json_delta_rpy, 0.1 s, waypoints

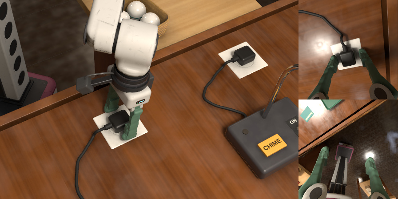R 527 36 306, 0 0 -100, 0 -100 0, 100. L 295 580 22, 11 -10 -99, -71 -71 0, 58. Camera 776 714 793, -57 -10 -81, -24 97 6

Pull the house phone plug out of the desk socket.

{"right": {"position": {"x": -0.2, "y": -0.4, "z": 0.2}}, "left": {"position": {"x": -0.1, "y": -0.3, "z": 0.6}, "rotation": {"roll": 0.3, "pitch": 0.1, "yaw": 0.3}, "grip": 0.18}}
